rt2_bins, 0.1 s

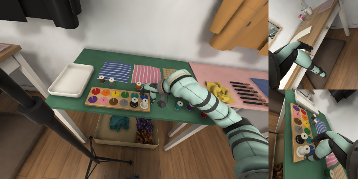R 491 -227 81, 0 0 -100, 93 38 0, 47, tips 12 9 105, 18 69 105, 4 70 106. L 432 529 167, 0 -1 -100, -71 -70 0, 81, tips 13 10 103, 18 -89 104, 3 -89 105. Base. Head -20 32. Camera 240 -30 486, 59 -29 -75, -32 -94 11

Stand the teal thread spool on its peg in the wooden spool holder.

0 127 123 129 128 128 128 104 128 128 128 128 128 128 128 128 128 128 128 128 128 128 128 0 128 128 128 128 128 128 128 128 128 128 128 128 128 128
